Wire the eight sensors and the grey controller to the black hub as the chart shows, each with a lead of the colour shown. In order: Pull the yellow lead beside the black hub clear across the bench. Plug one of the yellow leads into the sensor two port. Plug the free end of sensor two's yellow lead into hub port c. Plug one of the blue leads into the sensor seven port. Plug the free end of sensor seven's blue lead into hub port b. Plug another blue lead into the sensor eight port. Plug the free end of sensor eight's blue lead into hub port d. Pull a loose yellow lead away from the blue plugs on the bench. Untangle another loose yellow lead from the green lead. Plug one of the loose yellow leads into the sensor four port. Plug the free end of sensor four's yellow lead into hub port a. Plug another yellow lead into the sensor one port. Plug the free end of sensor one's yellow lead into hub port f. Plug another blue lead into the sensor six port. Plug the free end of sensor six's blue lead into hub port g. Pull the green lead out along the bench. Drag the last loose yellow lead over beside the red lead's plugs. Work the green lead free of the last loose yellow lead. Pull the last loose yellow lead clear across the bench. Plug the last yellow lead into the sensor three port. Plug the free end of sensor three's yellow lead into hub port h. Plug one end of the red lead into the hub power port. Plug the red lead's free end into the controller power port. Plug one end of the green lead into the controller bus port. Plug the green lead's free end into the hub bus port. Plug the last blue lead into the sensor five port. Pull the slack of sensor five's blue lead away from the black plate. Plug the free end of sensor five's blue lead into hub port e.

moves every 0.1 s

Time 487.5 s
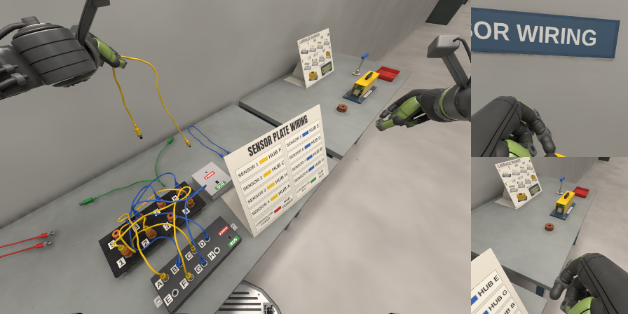C548 R588568343464588530565500576011t518529607i517566608m507544574r490540566l479539559e621579264 L427540371517563576578539451000t518464607i520450608m507456567r490458559l478460554e377533277 E500548

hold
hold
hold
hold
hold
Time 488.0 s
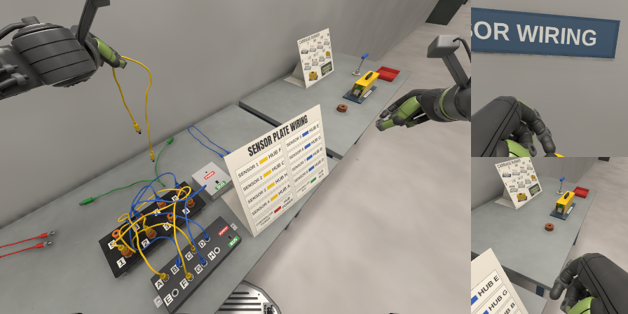C548 R588568343464588531565500576011t518529607i517566608m507544574r490540566l479539559e622579264 L427540371517563576578539451000t518464607i520450608m507456567r490458559l478460554e377533277 E500548

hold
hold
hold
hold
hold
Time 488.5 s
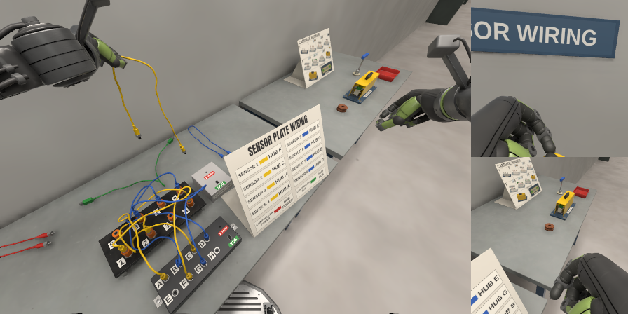C548 R588568343464588531565500576011t518529607i517566608m507544574r490540566l479539559e622579264 L427540371517563576578539451000t518464607i520450608m507456567r490458559l478460554e377533277 E500548

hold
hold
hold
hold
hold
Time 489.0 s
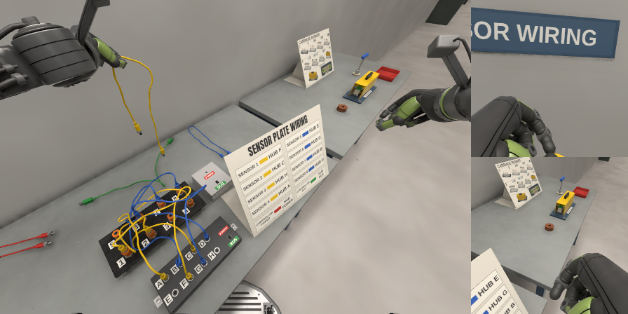C548 R588568343464588531565500576011t518529607i517566608m507544574r490540566l479539559e622579264 L427540371517563576578539451000t518464607i520450608m507456567r490458559l478460554e377533277 E500548

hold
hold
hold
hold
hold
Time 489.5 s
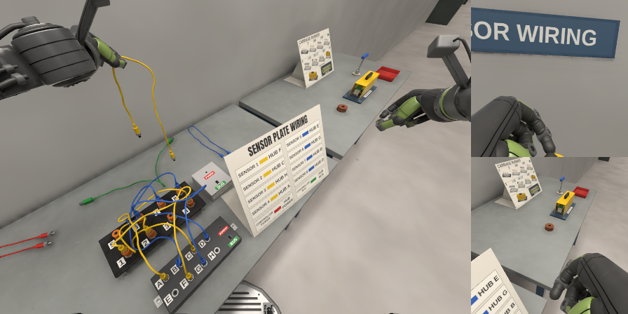C548 R588568343464588531565500576011t518529607i517566608m507544574r490540566l479539559e622579264 L427540371517563576578539451000t518464607i520450608m507456567r490458559l478460554e377533277 E500548

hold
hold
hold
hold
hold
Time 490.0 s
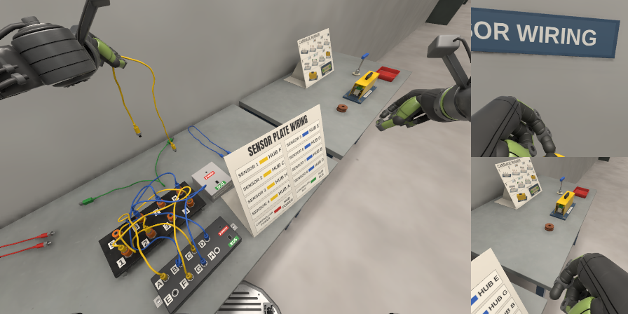C548 R588568343464588531565500576011t518529607i517566608m507544574r490540566l479539559e622579264 L427540371517563576578539451000t518464607i520450608m507456567r490458559l478460554e377533277 E500548

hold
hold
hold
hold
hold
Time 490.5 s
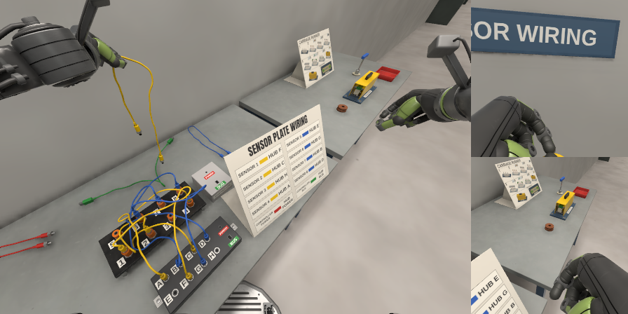C548 R588568343464588531565500576011t518529607i517566608m507544574r490540566l479539559e622579264 L427540371517563576578539451000t518464607i520450608m507456567r490458559l478460554e377533277 E500548

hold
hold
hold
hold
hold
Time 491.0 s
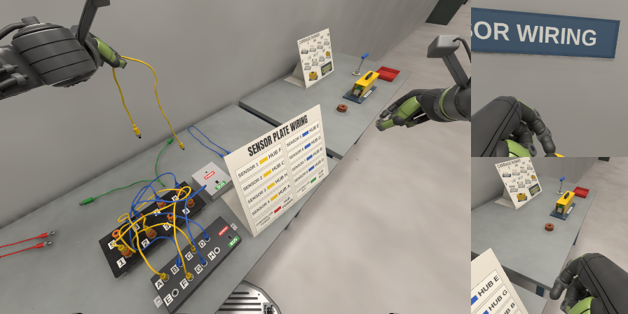C548 R588568343464588531565500576011t518529607i517566608m507544574r490540566l479539559e622579264 L427540371517563576578539451000t518464607i520450608m507456567r490458559l478460554e377533277 E500548

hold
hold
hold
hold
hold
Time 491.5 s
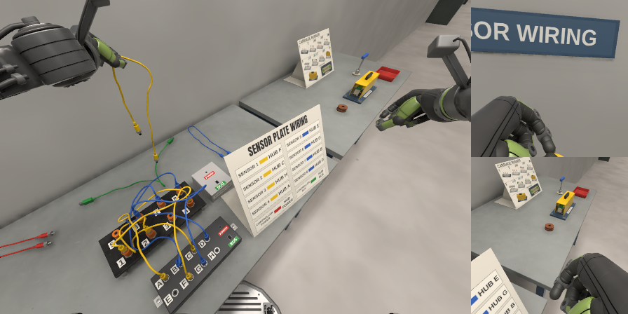C548 R588568343464588531565500576011t518529607i517566608m507544574r490540566l479539559e622579264 L427540371517563576578539451000t518464607i520450608m507456567r490458559l478460554e377533277 E500548

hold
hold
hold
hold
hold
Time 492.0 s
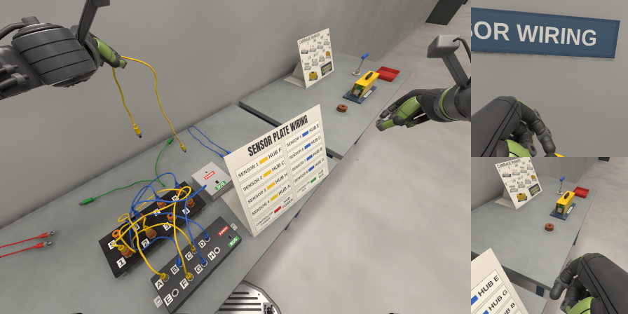C548 R588568343464588531565500576011t518529607i517566608m507544574r490540566l479539559e622579264 L427540371517563576578539451000t518464607i520450608m507456567r490458559l478460554e377533277 E500548

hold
L503510502499500500500
L507523505498500499500
L510536508496500499500
L510542507495500499500e508509514
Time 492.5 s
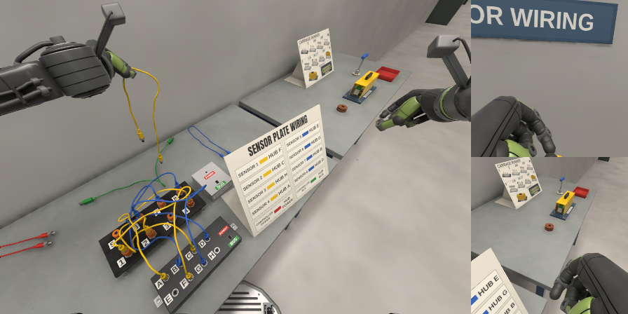C548 R588568344464588531565500576011t518529607i517566608m507544574r490540566l479539559e621579265 L429549373517565574578536450000t518464607i520450608m507456567r490458559l478460554e379536281 E500548

L505545500491499500500e504509509
L498544490488498500500e500509503
L491541481485498501500e497506497
L485537476484498502500e494505492
L482535473483497502500t500496498i500505497e492506490
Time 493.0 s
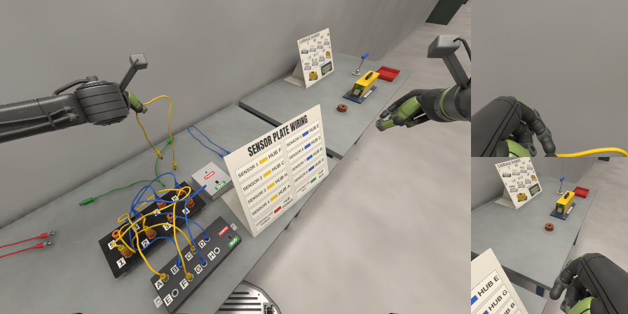C548 R588568343464588531565500576011t518529607i517566608m507544574r490540566l479539559e621579264 L427574367514581557580525445000t518464607i520450608m507456567r490458559l478460554e378540281 E500548

L482535472483497502500i500504497m500500499e493505490
L482534473483498503500
L482533473483498503500
L481533473483498503500
L479534473484498502500
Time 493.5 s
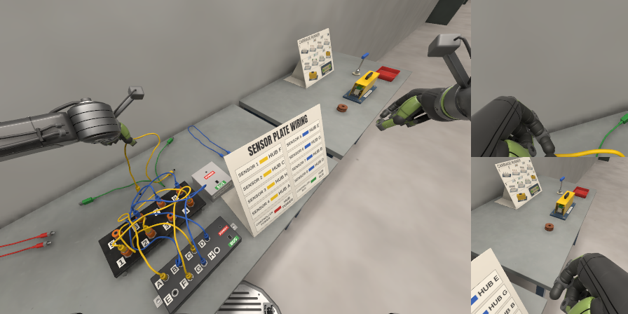C548 R588568343464588530565500576011t518529607i517566608m507544574r490540566l479539559e621579265 L417593352507595529581511443000t517464607i519450608m507456566r490458559l478460554e374543275 E500548

L479534473485498502500m500500501
L478534473486499503500
L477533473486499503500e493506487
L476532473487499502500e494506487
L476531473489499502500i501504498e493506484
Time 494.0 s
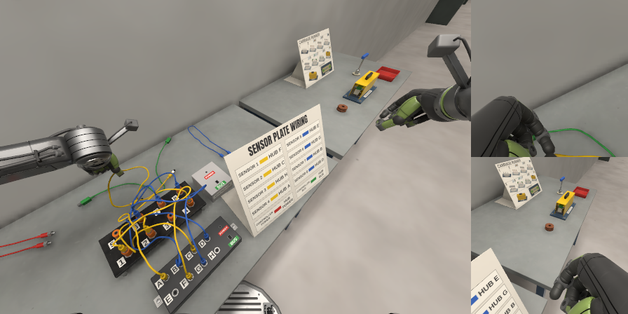C548 R588568344464588530565500576011t518529607i517566608m507544574r490540566l479539559e622579264 L405613337503600503583500444000t517464607i519450608m507456567r490458559l478460554e370548268 E500548

L475531472490500502500
L474530471491500502500
L474529471491499502500
L474529471492499502500
L475529471493500502500
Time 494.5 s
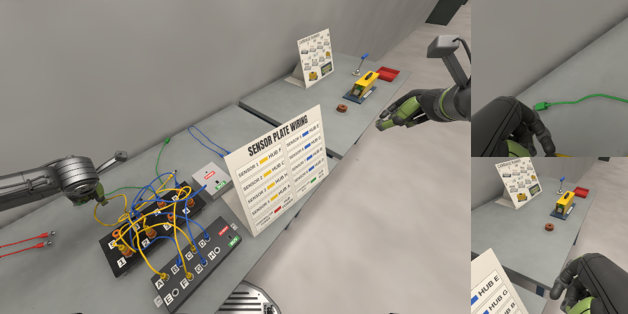C548 R588568344464588531565500576011t518529607i517566608m507544574r490540566l479539559e622579265 L390630321499599486583493445000t517464607i520450608m507456567r490458559l478460554e366552258 E500548

L474529470493500502500
L474529470493500501500
L475529470493500501500
L476528471494500501500
L482522478497500501500
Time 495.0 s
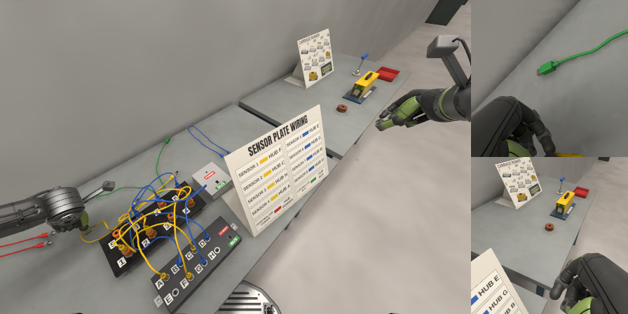C548 R588568344464588530565500576011t518529607i517566608m507544574r490540566l479539559e622579265 L376647305497596473583488446000t517464607i520450608m507456567r490458559l478460554e365555249 E500548

L489515486
L495507493
hold
hold
hold
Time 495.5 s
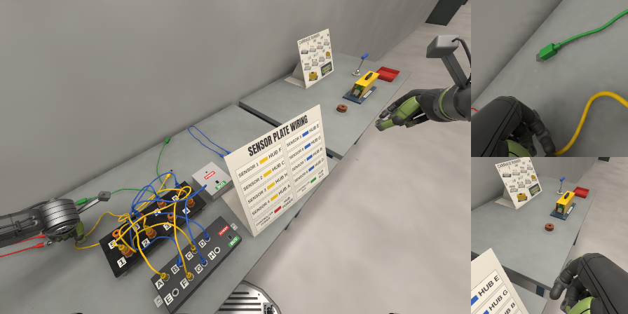C548 R588568344464588531565500576011t518529607i517566608m507544574r490540566l479539559e622579265 L373651301496596472583488446000t517464607i520450608m507456567r490458559l478460554e364555247 E500548

hold
Lt500500503i499499502m499500501r500500501l501500501
Lt499514512i496483512m499500504r500500503l500500502
Lt499525515i496467515m500500506r500500504l500500503
Lt498527512i497465512m500500502r500500504l500500503
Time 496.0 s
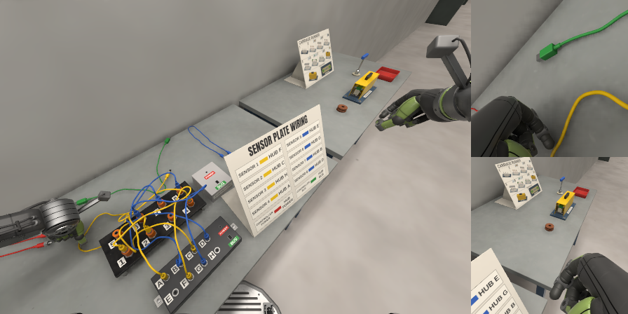C548 R588568344464588531565500576011t518529607i517566608m507544574r490540566l479539559e622579265 L373651301496596473583488446014t517477618i517439618m506456571r490459562l478460556e364555247 E500548

Lt498518505i498469506m500500502
Lt499510502i499468503m500500503r500500502l500500502
Li500469500m500500503
Li500471498r500501501l500501501
Li502474497
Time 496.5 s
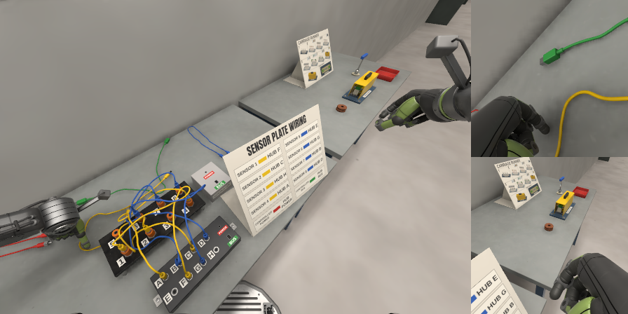C548 R588569344464588531565500576011t518529607i517566608m507544574r490540566l479539559e620579265 L373649302495596474584490446048t515496624i513410625m506456574r490459565l478460559e363555248 E500548

Lr500501501
Li504491498l501500501
L498506498i505500500
Li505505502
Li505508503
Li505511503
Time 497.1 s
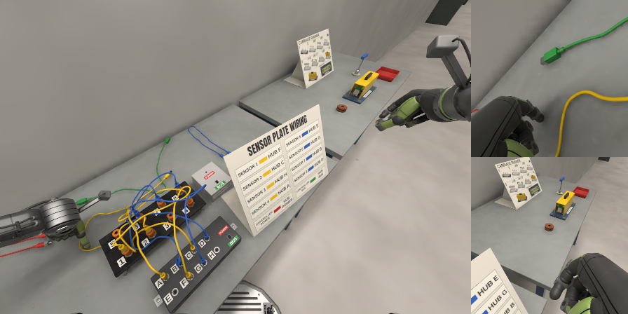C548 R588568344464588531565500576011t518529607i517566608m507544574r490540566l479539559e621579265 L373650302494596474584491446056t515496624i513394622m506456574r490460566l479461560e364555248 E500548

Li505514504e500504498
Li506516504
Li506518503
Li505520503e501500501
Re499500499 Li505522503e500505497
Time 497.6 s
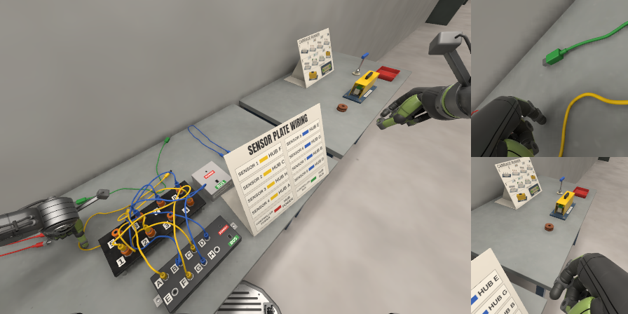C548 R588567344464588531565500576011t518529607i517566608m507544574r490540566l479539559e621578266 L372648302494597475584492447053t515496624i514400623m506456574r490460566l479461560e364555247 E500548

Li505522502
Li504521501
Re499500500 Li504520501e500506497
Li503519501
hold
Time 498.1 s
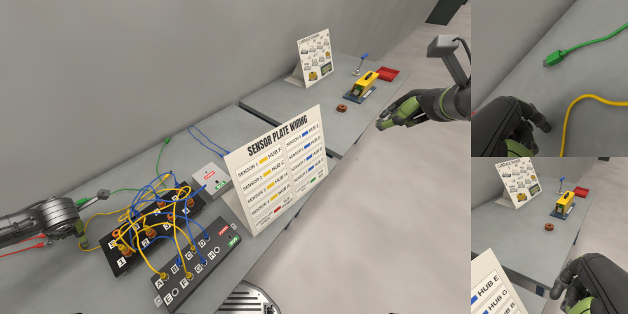C548 R588568344464588531565500576011t518529607i517566608m507544574r490540566l479539559e621579265 L372649302494597475584492446046t515496624i517414625m506456574r490460566l479461560e364558245 E500548

Li502511501e501506498
Re502498498 Li502510501
Re502498497 Li502507501e501507498
Li501507500
L503509495i501505500e501509497
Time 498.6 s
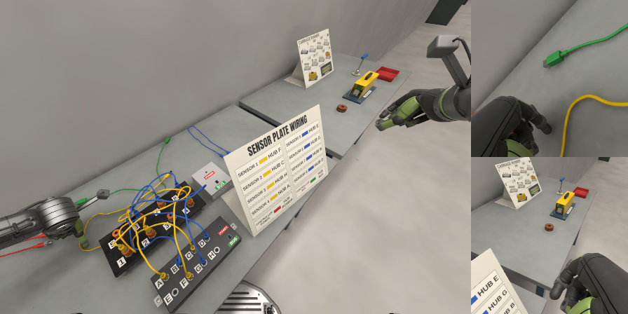C548 R588568344464588531565500576011t518529607i517566608m507544574r490540566l479539559e621579265 L372649302494597475584491446045t515496624i516416625m506456574r490460566l479461560e364559244 E500548

Li501504500e501510496
Li501503500
Le501509496
L502508496i501502501e501512493
Li502501501e502514493
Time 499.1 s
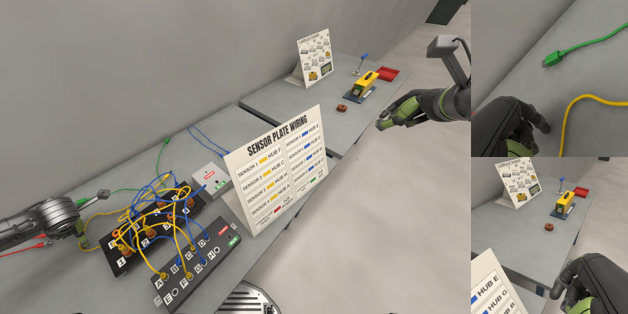C548 R588568344464588531565500576011t518529607i517566608m507544574r490540566l479539559e621579265 L372649302494597475584491446046t515496624i515414625m506456574r490460566l479461560e364563241 E500548

Li502501501e503517492
Li502500501e503518489
Le505523487
L501509496i502499500e507528485
L501509496i502498500e510533483
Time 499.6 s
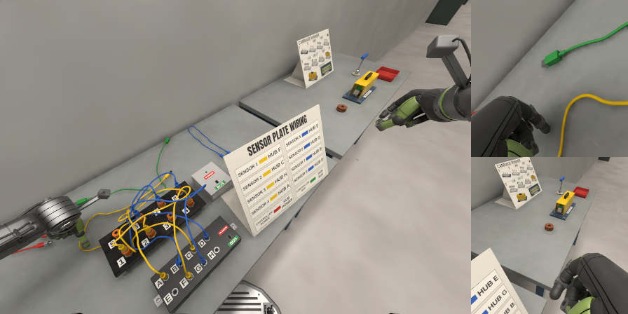C548 R588568344464588531565500576011t518529607i517566608m507544574r490540566l479539559e621579265 L372649303494597475584491446046t515496624i515413625m506456574r490460566l479461560e366572236 E500548

Le513536482
Li503498501e516537483
Le512526489
Li503497500
hold
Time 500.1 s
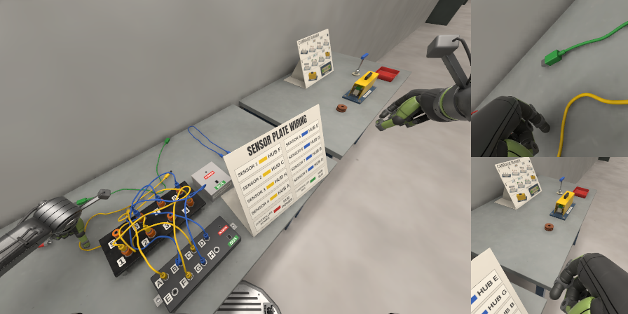C548 R588568344464588531565500576011t518529607i517566608m507544574r490540566l479539559e621579265 L372649302494597475584491446047t515496624i515412625m506456574r490460566l479461560e371585230 E500548

Li503497500
hold
L500506498t500498498i501501496
L500494501t501492492i501511483
L500479505498501497500t501488483
L501465510498504497500i501510489
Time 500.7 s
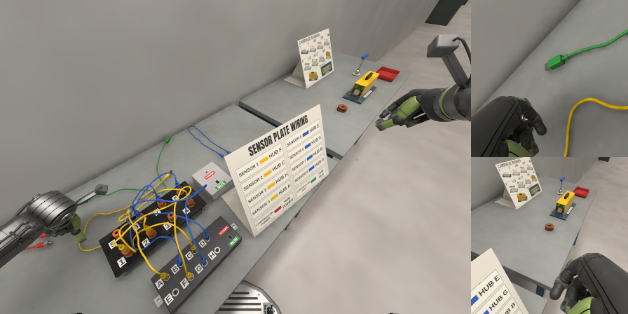C548 R588568344464588530565500576011t518529607i517566608m507544574r490540566l479539559e622579265 L373643303496596473583488445031t517485612i516423609m506456574r490460566l479461560e371583230 E500548

L505464512497507497500t500491491i501509498
L509476516496511495500t500491497i501512500
L511490520495515494500t501488499i501510500
L511498522495516493500
L511501522495516493500t501494500
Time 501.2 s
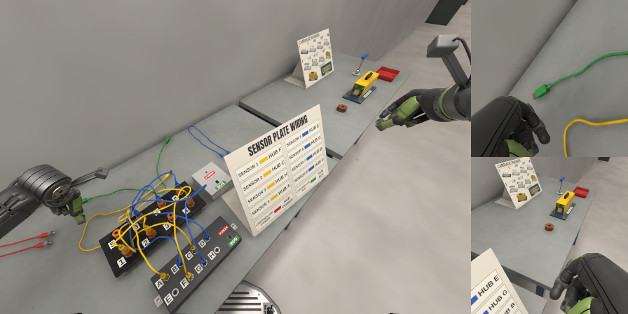C548 R588568344464588531565500576011t518529607i517566608m507544574r490540566l479539559e622579265 L378635313498594465565475429010t517471606i518436608m506456574r490460566l479461560e369579239 E500548

L512503522496516493500
L512503522497517494500t500504499i501504499m500500499r500500499l500500499
L512502521498517494500t500501500i500501500m500501500r499500500
L513501521499517495500i500501500m500501500
L513502520500518495500t500496499i500502499m500500499r500500499l500500499
